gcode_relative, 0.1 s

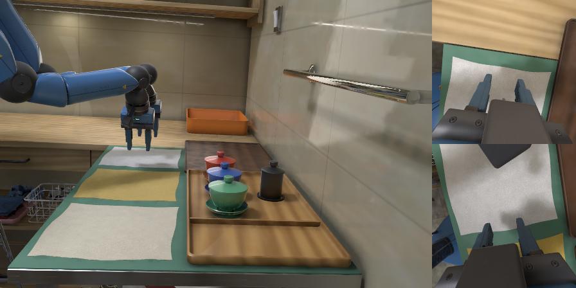R 551 116 867, 6 34 -94, 99 -17 0, 46. L 588 316 869, 6 34 -94, 98 -18 0, 46. Base. Camera 508 -1142 1159, 22 95 -22, 98 -21 6

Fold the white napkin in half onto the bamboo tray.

T1 G91 G1 X1.1 Y6.7 Z-6.0
T2 G91 G1 X0.2 Y3.3 Z-6.9 A0.0 B0.1 C0.2 S45.8
